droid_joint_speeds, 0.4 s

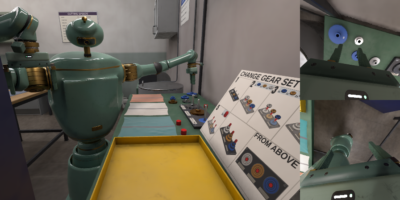R joints 127 61 -67 132 -109 145 -156, 331 -245 220, 0 0 -100, 0 -100 0, 110. L joints 109 114 -71 64 126 -131 51, 160 789 115, 5 8 -100, 84 -55 0, 46. Torso joints 201. Base. Camera 1017 -241 322, -79 56 -26, 58 81 -1

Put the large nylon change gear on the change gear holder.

[0.00, 0.00, 0.00, 0.00, 0.00, 0.00, 0.00, 0.00, 0.25, -0.06, -0.31, -0.50, -0.38, 0.40, -0.68, 0.59, 0.000, 0.000, 0.000, 0.000]
